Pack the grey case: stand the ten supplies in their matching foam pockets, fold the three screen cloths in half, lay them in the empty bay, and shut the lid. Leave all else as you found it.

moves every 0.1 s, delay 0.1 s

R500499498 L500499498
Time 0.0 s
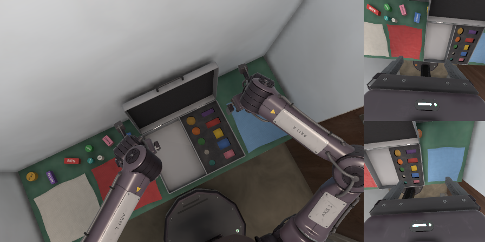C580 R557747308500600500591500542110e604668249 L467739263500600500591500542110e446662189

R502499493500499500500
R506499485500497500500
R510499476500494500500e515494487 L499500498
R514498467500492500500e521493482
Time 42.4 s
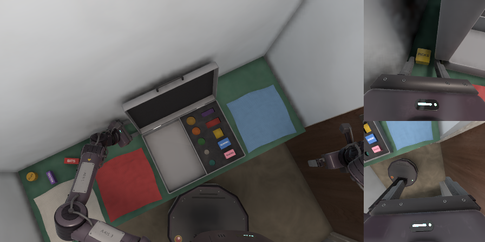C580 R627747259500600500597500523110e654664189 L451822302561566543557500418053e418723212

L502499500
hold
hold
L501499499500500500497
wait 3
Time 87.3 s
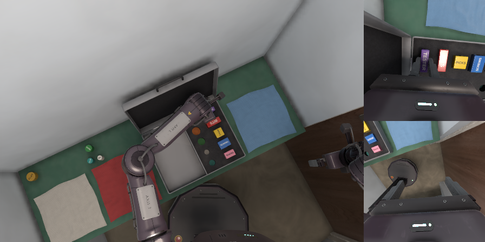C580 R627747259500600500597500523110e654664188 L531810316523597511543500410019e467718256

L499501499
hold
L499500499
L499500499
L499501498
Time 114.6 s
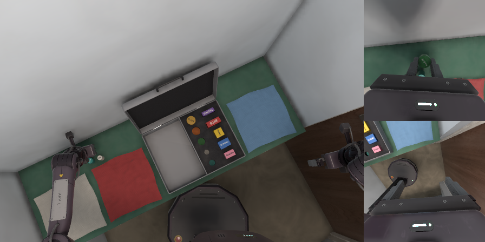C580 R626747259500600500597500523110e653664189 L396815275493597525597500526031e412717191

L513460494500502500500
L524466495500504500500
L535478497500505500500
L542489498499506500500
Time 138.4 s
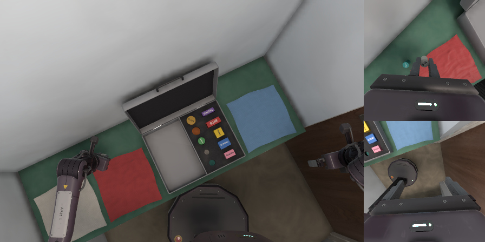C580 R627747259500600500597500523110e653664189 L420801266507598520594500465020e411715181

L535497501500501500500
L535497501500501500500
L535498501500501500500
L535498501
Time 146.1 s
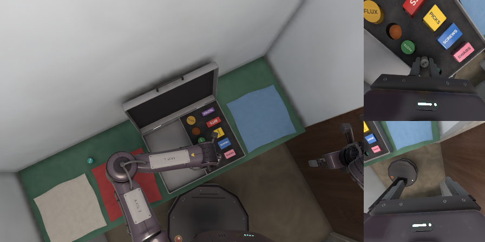C580 R627747259500600500597500523110e653664188 L529813271509598519591500458028e454720251

hold
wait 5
L499490499e500491501
L498478499
L494468499
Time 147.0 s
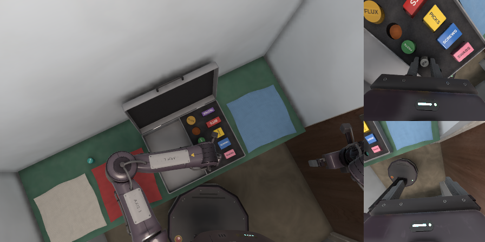C580 R627747259500600500597500523110e653664188 L529812271509598519591500458029e454719251

L488464498500500500503
L475471497
L464482497500499500504
L458491498e465493474
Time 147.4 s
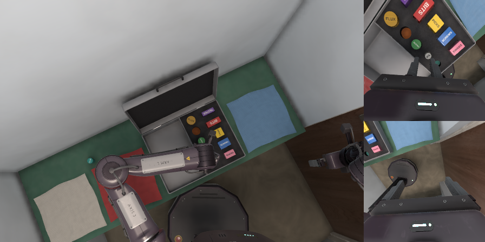C580 R627747259500600500597500523110e653664188 L524798270509598519591500458029e447712247

L456495498
L456496497
L456497497500499500504
L457497497
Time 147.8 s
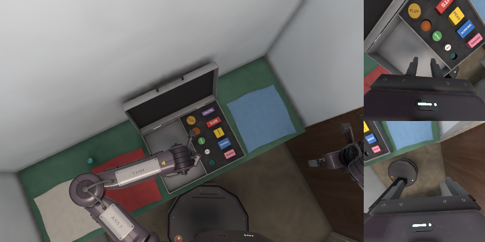C580 R627747259500600500597500523110e653664188 L505795270509598519591500459033e431710234

L457496497
L457496497
L457496497500499500503
L457497497
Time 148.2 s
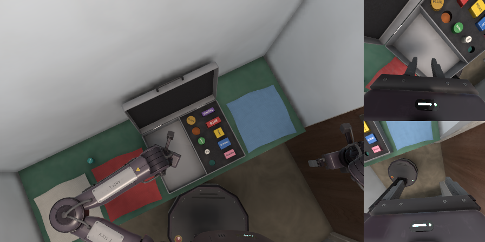C580 R627747259500600500597500523110e653664188 L486794269509598519591500459037e419712216

L457497497500499501500
L457498497
L458499497500499500500
L458501495
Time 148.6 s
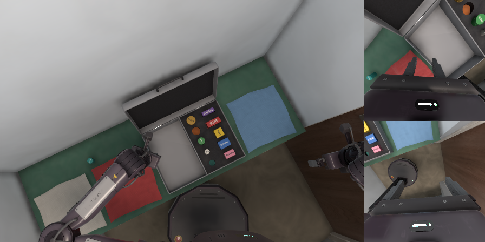C580 R627747259500600500597500523110e653664188 L466793268509598519592500460040e413714200

L458503494500499500500
L458505494
L458505494500499501500
L458505494500498501500
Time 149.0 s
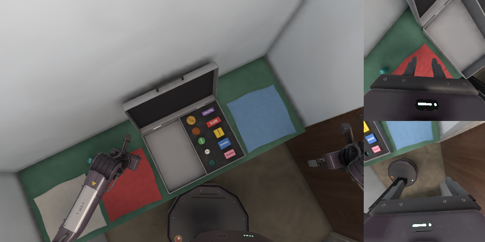C580 R627747259500600500597500523110e653664189 L447794267509598519592499462040e411716187

L458505494e501504485
L459505494500499500500e502504488
L459505494500499500500e501503492
L458505494e501502494
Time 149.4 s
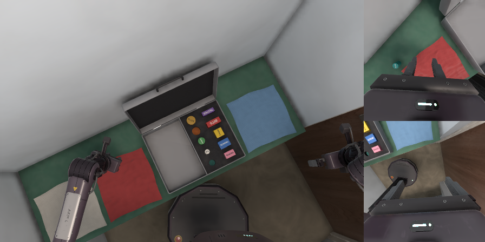C580 R627747259500600500597500523110e653664188 L428797264508598519593499463040e411718179

L458505493500499501500
L459506494
L460509494500499500500
L467518496
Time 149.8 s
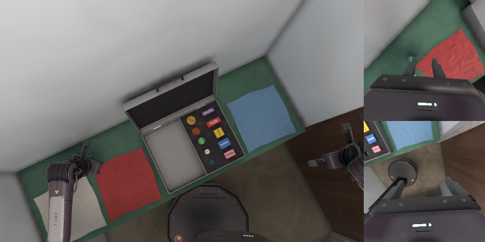C580 R627747259500600500597500523110e653664189 L409800262508598519593500464040e411718177

L476528498500499501500
L488531500500499501500
L498530501
L502524501
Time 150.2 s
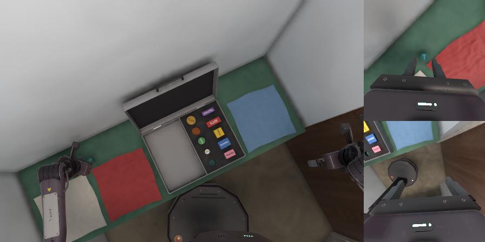C580 R626747259500600500597500523110e653664189 L398811262508598519594499465040e411717181

L502517500
L501511500
L501508500
L501505500
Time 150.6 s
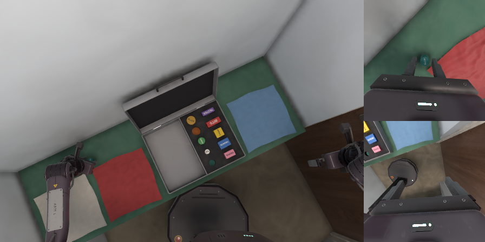C580 R627747259500600500597500523110e653664189 L398820262507598519594500466040e411717185

L501503500
L501502499
L501501499
hold
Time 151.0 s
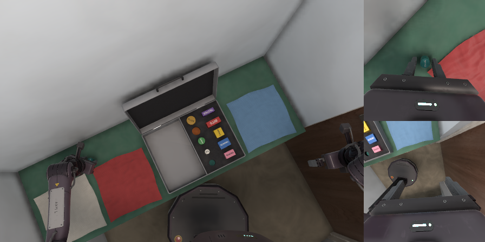C580 R626747259500600500597500523110e653664189 L398822263507598519594500466040e411717186

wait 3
L502498499
hold
L502498499
hold
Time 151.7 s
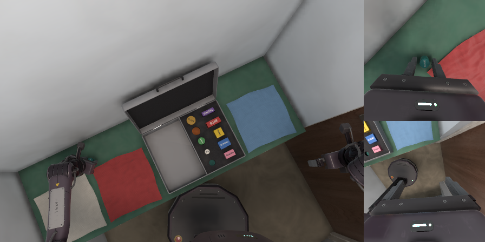C580 R627747259500600500597500523110e653664189 L399822263507598519594500466040e411717186

hold
hold
L501499499500500500496
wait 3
L501499499500500500496
hold
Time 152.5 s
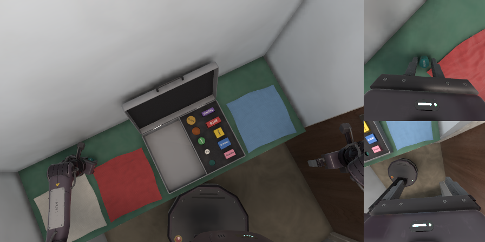C580 R626747259500600500597500523110e653664189 L399822262507598519594500466032e411717186

L501499499500500500496
hold
L501499499501500500496
hold
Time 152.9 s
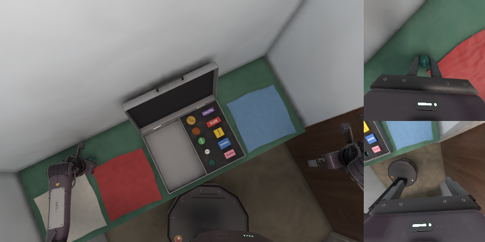C580 R626747259500600500597500523110e653664189 L399822263508598519594499466024e411717186

L500499499500500500496
hold
L501499499500500500496
hold
hold
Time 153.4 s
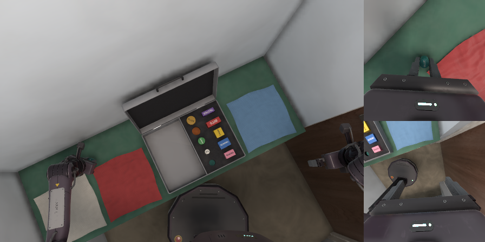C580 R626747259500600500597500523110e653664189 L399822262508598520594499466024e411717186

L501496499
L501492499
L501486500
L501481500
L501473499
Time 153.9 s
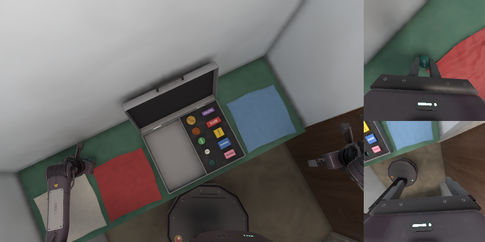C580 R626747259500600500597500523110e653664189 L399819263508598520594499466024e411717184

L502467499
L510468499
L518473499500501500500e501504493
L526481500500502501500
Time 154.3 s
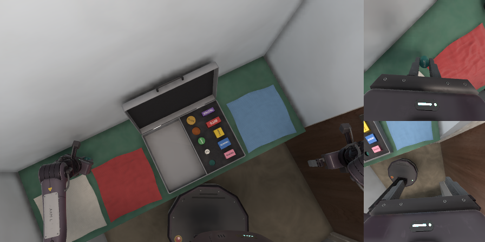C580 R626747259500600500597500523110e653664189 L400807262508598520594499466024e411717180

L533490500
L536496500500502500500
L535498500
L535498501500502500500
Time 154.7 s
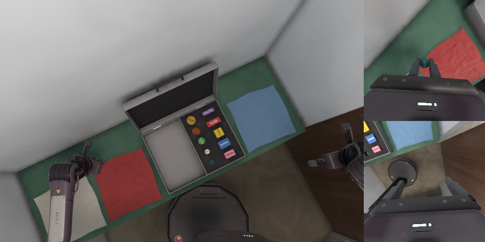C580 R627747259500600500597500523110e653664189 L414801263507598520593500463024e411718177

L536497500
L536497500500502500500
L536498500
L535498500500502499500
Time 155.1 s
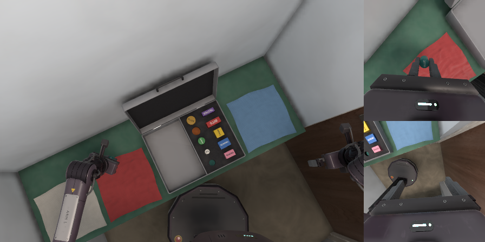C580 R627747259500600500597500523110e653664189 L429801263508598519592501461024e411717179

L535498500500502499500
L536498500500502500500
L535497500500502500500
L535497500500502500500
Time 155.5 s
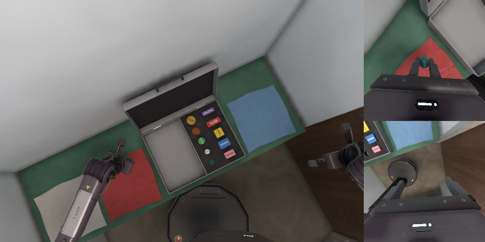C580 R627747259500600500597500523110e653664189 L445800263508598519591500458024e411717184

L535498500500502500500
L535498500500502500500
L535497499500502500500
L535497498500502500500
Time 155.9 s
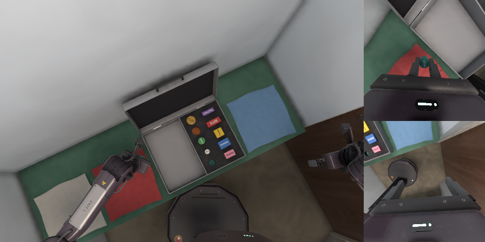C580 R627747259500600500597500523110e653664189 L460799264509598519590500456024e412716193

Re499500503 L536498498e506494529
L535498498500501499500e508492530
L534497498500502499500
L535498497500502500500
